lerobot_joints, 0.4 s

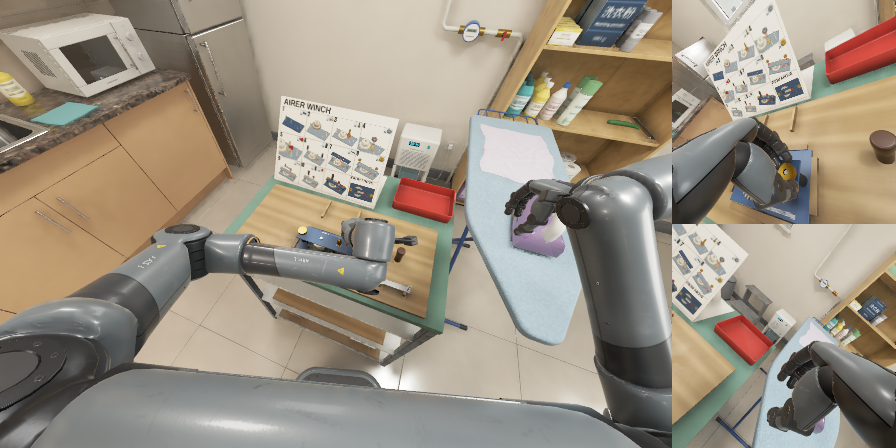R joints -1 42 14 138 36 -99 30, 461 -366 233, 0 1 -100, 99 -17 0, 38, tips 17 19 124, 26 74 125, 6 74 125, -13 40 67. L joints 51 28 -79 115 19 -103 108, 464 -29 76, -1 1 -100, -95 -30 0, 24, tips 16 -24 123, 25 -65 124, 6 -65 125, -13 -40 66. Torso joints 727. Camera 125 6 615, 61 5 -79, 8 -100 0
{"right_j1.pos": -1.1, "right_j2.pos": 41.6, "right_j3.pos": 13.7, "right_j4.pos": 138.4, "right_j5.pos": 36.4, "right_j6.pos": -99.3, "right_j7.pos": 29.7, "right_grip.pos": 40, "right_thumb_x.pos": 17.2, "right_thumb_y.pos": 19.4, "right_thumb_z.pos": 123.7, "right_index_x.pos": 26.0, "right_index_y.pos": 74.1, "right_index_z.pos": 125.1, "right_middle_x.pos": 5.6, "right_middle_y.pos": 73.9, "right_middle_z.pos": 124.8, "right_ring_x.pos": -13.1, "right_ring_y.pos": 40.3, "right_ring_z.pos": 66.8, "left_j1.pos": 50.8, "left_j2.pos": 28.4, "left_j3.pos": -79.0, "left_j4.pos": 115.3, "left_j5.pos": 19.1, "left_j6.pos": -103.4, "left_j7.pos": 108.1, "left_grip.pos": 25, "left_thumb_x.pos": 16.4, "left_thumb_y.pos": -24.4, "left_thumb_z.pos": 123.5, "left_index_x.pos": 25.1, "left_index_y.pos": -64.6, "left_index_z.pos": 124.4, "left_middle_x.pos": 5.6, "left_middle_y.pos": -65.2, "left_middle_z.pos": 124.6, "left_ring_x.pos": -13.1, "left_ring_y.pos": -40.2, "left_ring_z.pos": 66.4, "t1.pos": 727.3}

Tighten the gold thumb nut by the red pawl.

{"right_j1.pos": -1.0, "right_j2.pos": 41.7, "right_j3.pos": 13.8, "right_j4.pos": 138.3, "right_j5.pos": 36.5, "right_j6.pos": -99.4, "right_j7.pos": 29.6, "right_grip.pos": 40, "right_thumb_x.pos": 17.2, "right_thumb_y.pos": 19.3, "right_thumb_z.pos": 123.7, "right_index_x.pos": 25.8, "right_index_y.pos": 74.2, "right_index_z.pos": 125.1, "right_middle_x.pos": 5.6, "right_middle_y.pos": 73.9, "right_middle_z.pos": 124.7, "right_ring_x.pos": -13.2, "right_ring_y.pos": 40.6, "right_ring_z.pos": 66.8, "left_j1.pos": 55.1, "left_j2.pos": 44.5, "left_j3.pos": -83.1, "left_j4.pos": 123.3, "left_j5.pos": 22.5, "left_j6.pos": -70.4, "left_j7.pos": 77.6, "left_grip.pos": 4, "left_thumb_x.pos": 17.6, "left_thumb_y.pos": -40.7, "left_thumb_z.pos": 119.5, "left_index_x.pos": 25.0, "left_index_y.pos": -58.5, "left_index_z.pos": 122.5, "left_middle_x.pos": 5.6, "left_middle_y.pos": -56.9, "left_middle_z.pos": 121.6, "left_ring_x.pos": -13.1, "left_ring_y.pos": -40.2, "left_ring_z.pos": 63.4, "t1.pos": 726.5}
